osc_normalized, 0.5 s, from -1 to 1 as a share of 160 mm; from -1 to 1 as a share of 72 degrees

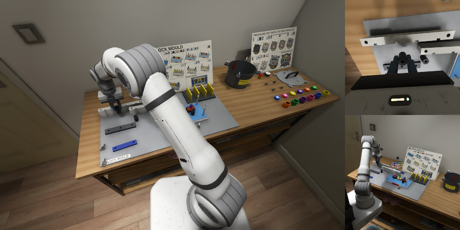R 549 398 101, 0 0 -100, 21 -98 0, 23. Base. Camera -1 143 678, 63 -6 -77, -10 -99 0

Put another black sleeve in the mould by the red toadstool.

[-0.112, -0.655, 0.129, 0.000, 0.000, 0.000, 0.70, 0.000, 0.000, 0.000]
